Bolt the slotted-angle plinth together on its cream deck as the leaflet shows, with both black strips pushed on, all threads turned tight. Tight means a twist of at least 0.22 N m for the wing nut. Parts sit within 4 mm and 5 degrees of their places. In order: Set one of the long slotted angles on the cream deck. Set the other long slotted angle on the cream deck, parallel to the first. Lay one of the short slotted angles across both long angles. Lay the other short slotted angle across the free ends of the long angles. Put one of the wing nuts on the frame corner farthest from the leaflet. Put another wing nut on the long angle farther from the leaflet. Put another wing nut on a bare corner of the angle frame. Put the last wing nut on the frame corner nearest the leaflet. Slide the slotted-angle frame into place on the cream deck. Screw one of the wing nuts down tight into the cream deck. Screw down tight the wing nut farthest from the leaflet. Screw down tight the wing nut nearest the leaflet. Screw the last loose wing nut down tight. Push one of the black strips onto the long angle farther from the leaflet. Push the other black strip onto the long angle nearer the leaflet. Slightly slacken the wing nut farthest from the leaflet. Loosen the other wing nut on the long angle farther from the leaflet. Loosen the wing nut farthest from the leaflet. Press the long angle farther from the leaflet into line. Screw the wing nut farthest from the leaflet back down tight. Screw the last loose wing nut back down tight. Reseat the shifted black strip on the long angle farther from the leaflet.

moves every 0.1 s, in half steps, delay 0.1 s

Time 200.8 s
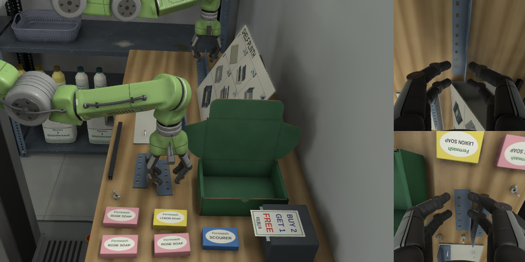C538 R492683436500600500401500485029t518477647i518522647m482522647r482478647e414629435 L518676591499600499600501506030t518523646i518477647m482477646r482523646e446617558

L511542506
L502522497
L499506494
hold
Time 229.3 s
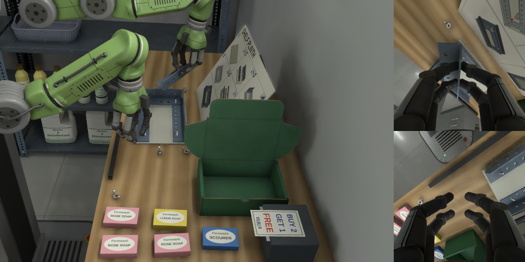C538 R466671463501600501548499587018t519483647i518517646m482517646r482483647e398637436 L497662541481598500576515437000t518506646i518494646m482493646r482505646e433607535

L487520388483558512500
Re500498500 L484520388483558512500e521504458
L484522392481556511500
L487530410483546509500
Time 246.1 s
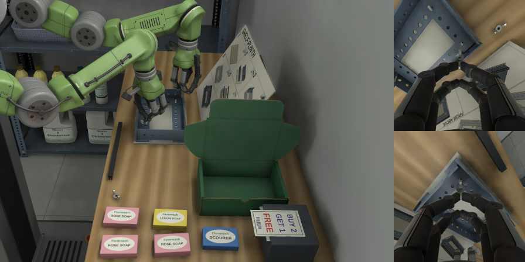C538 R475682500510599513424499565000t519497646i518509646m482506645r482496646e410639446 L500676533501600499564500577000t518506646i518493646m482496645r482505645e424631533

R498532499 L497498498
R498528499 L497498498
R497520498
R497516498
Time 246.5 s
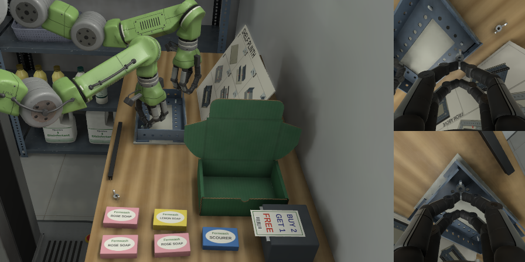C538 R476688500508599510424499565000t519497646i518509646m482506645r482496646e411640447 L500676533500600499564500577000t518506646i518493646m482496645r482505645e424631533

R498514499
R498510499
hold
hold
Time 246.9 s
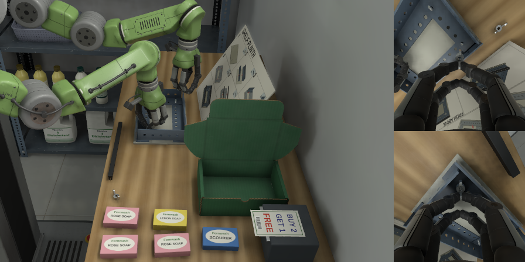C538 R476690500508599511424499565000t519497646i518509646m482506645r482496646e410641447 L500676533501600499564500577000t518506646i518493646m482496645r482505645e424631533

R498502499t500514492i500478489m500481489r500520488 L478498498
R498500499t501500500i500499500m500499500r500501500 L453496498501500498500
Rt500499500i500501500m500501500r500499500 L423494497500500497500
Rt500498500i500501500m500501500r500499500 L406494496500500497500
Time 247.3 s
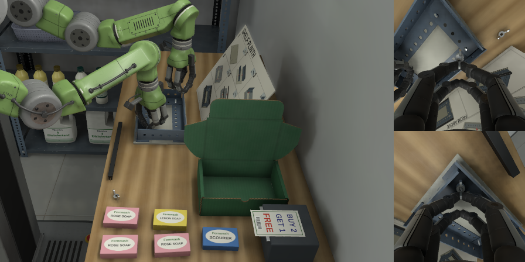C538 R476690500507599511424499565000t519496646i518510646m482507646r482496646e410641447 L495676533501600500564500577000t518506646i518493646m482496645r482505645e420632533

R498498499i500501499m500501499r500499499 L407506498500500497500
R498496499t500498499i500502499m500502499r500498499 L422520499500500497500
R498494499t500490500i500509500m500508500r500490500 L450532499
R500492500t500489501i500508501m500508501r500490501 L477534500
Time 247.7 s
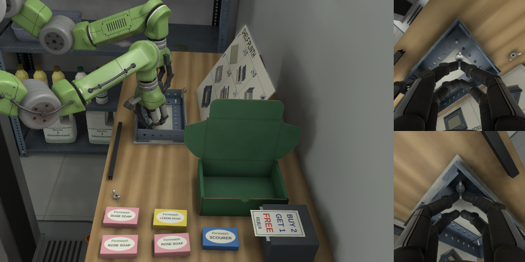C538 R475690500508599510424499565004t519493646i518513646m482509645r482493646e411641447 L476678533505600499564498577000t518506646i518493646m482496645r482505645e401636533

R501474498i500505501e505506504 L494522498e494506501
R499454494498498499500i500499500m500503501r500496500 L498508499
R490436477497486498500i500498500r500498500
R479432453494472498500m500501500
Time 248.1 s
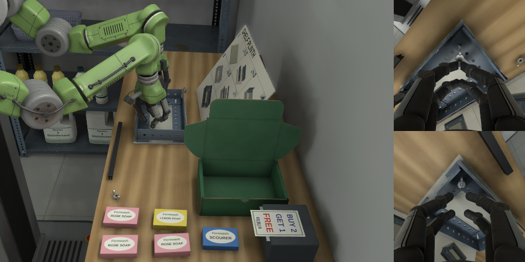C538 R476685500508599510424500565020t519483647i518519647m482516646r482484647e411641447 L475682533504600499564498577000t518506646i518493646m482496645r482505645e397638533

R470460419490452497500m500501500
R464494392485436496500
R459512378483428496500
R459516378481426498500
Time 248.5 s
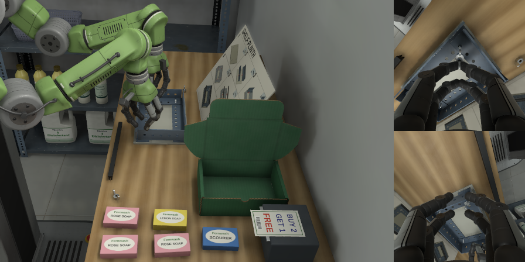C538 R470677481508599506405506531019t519482647i518517647m482517646r482483646e403637440 L474682533504600499564498577000t518506646i518493646m482496645r482505645e397638533

R461516379480426499500
R461516379482426501500
R458516380480426502500
R458518382482428503500
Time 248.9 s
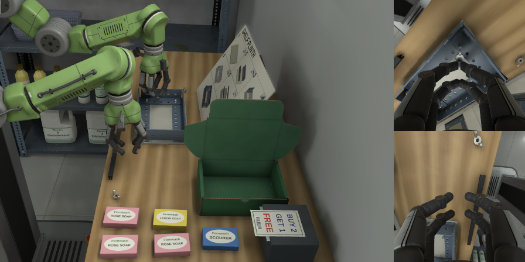C538 R462680456508600498403508478019t519482647i518517647m482517646r482483646e387634432 L475682533504600499564498577000t518506646i518493646m482496645r482505645e397638533

R463526396485438503500 Li500539472
R470534415486450504500
R481540449490468503500
R492540478494486501500
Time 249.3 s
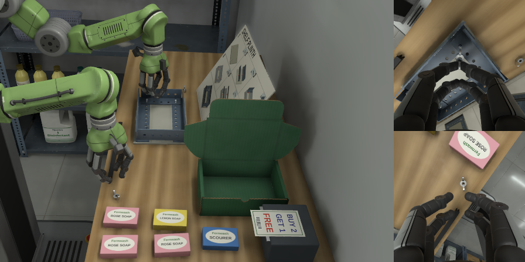C538 R455686436508599492420501440019t519482647i518517647m482517646r482483646e375630432 L474682533504600499564498577000t518506646i518493646m482496645r482505645e397638533

R497528495
hold
hold
hold
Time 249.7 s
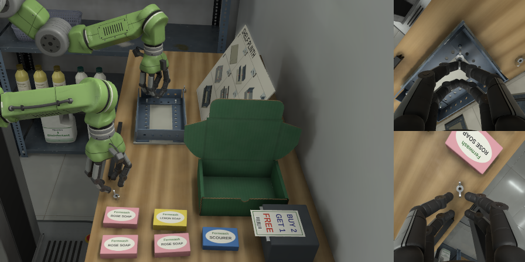C538 R454690434508599491422500438019t519482647i518517647m482517646r482483646e373631433 L475682533504600499564498577000t518506646i518493646m482496645r482505645e397638533

L489508507
L484518513500498497500
L487526510
L495528506
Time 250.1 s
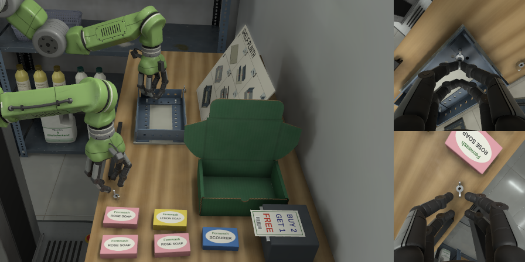C538 R454690434508599491422500438019t519482647i518517647m482517646r482483646e373631433 L473685534505600499564498577000t518506646i518493646m482496645r482505645e395639534

L498526503
L499520502
L498516499
L498514499
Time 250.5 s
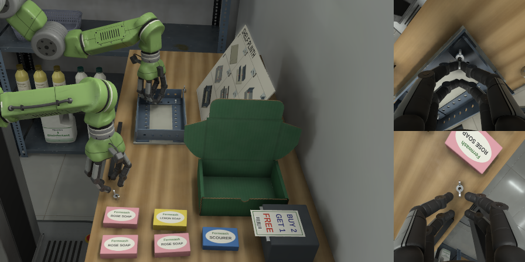C538 R454690434508599491422500438019t519482647i518517647m482517646r482483646e373631433 L473690535505600499563498577000t518506646i518493646m482496645r482505645e394641534

L498508499
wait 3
Lt500486493i500522489m500519490r500481490
L497502500t500501500i500501500m500501500r500499500
L497500500i500499500m500499500r500501500
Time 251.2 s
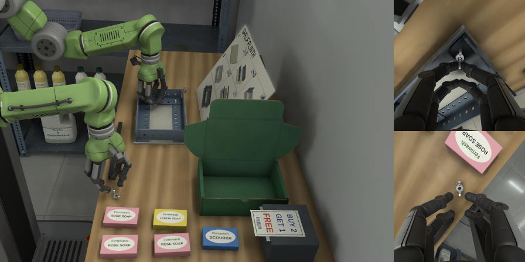C538 R454690434508599491422500438019t519482647i518517647m482517646r482483646e373631433 L473691535505600499564497577000t518507646i518493646m482495645r482506645e394642534

Lt500501500i500499500m500499500r500501500
L498500499t500501499i500499499m500499499r500501499
L498498499t500502499i500498499m500498499r500502499
L497496500t500508500i500491500m500492500r500508500
L499492502t500509500m500491501r500508501
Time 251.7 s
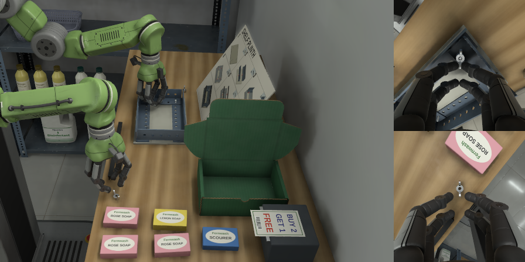C538 R454690434508599491422500438019t519482647i518517647m482517646r482483646e373631433 L473691535505600499564498577004t518510646i518490646m482492645r482508645e394642534

L500476500t500506501r500507502
L502454501500498500500m500496501r500504501
L507434511499488502500
L514428527499472502500
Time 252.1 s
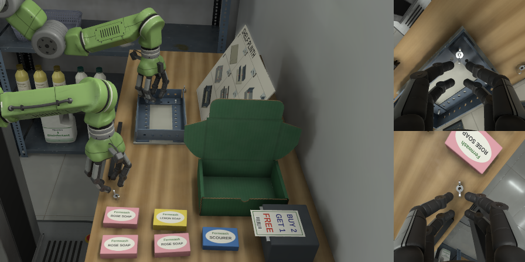C538 R454690434508599491422500438019t519482647i518517647m482517646r482483646e373631433 L473686535505600499563497578019t518518647i518483646m482484646r482516646e394640534

L529452546499450504500m500499500r500501500
L541484564499432504500
L545502569499424504500
L543504568499424504500
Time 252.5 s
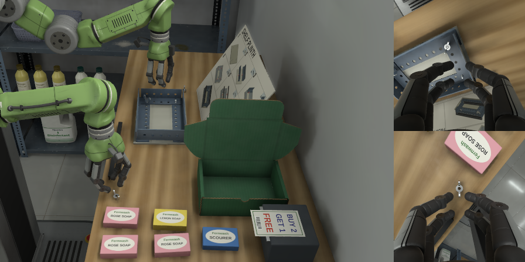C538 R454690434508599491422500438019t519482647i518517647m482517646r482483646e373631433 L480676546503600499527500596020t518518647i518482646m482483646r482517646e404636535

L538504558500424503500
L533504552502424501500
L526506544502424501500
L524506540502424501500
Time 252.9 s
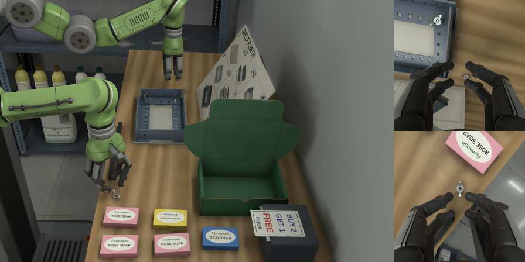C538 R454690434508599491422500438019t519482647i518517647m482517646r482483646e373631433 L488677558500600500472500596020t518518647i518482646m482483646r482517646e415637539

L522508533500424500500
L520508529501422498500
L517508527501422498500
L516506525501424498500
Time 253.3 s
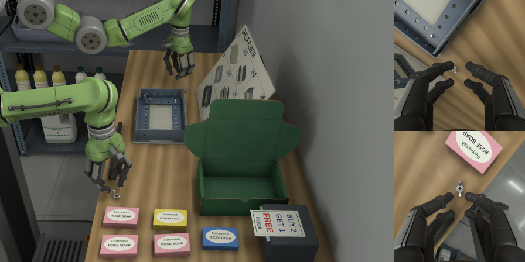C538 R454690434508599491422500438019t519482647i518517647m482517646r482483646e373631433 L493680565500600500425500566020t518518647i518482646m482483646r482517646e422639543

L516506525501424498500
L516510525500424500500
L514518521500432500500
L512528517501446498500
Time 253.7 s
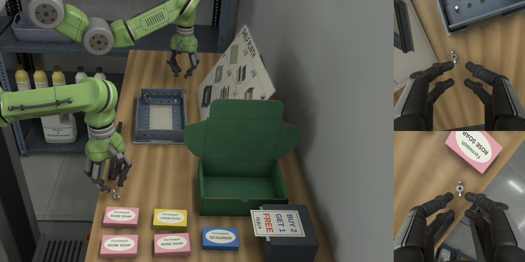C538 R454690434508599491422500438019t519482647i518517647m482517646r482483646e373631433 L497682570499600500401500516020t518518647i518482646m482483646r482517646e427641546

L505536509501466498500
L502536504501484498500
L497522500
hold
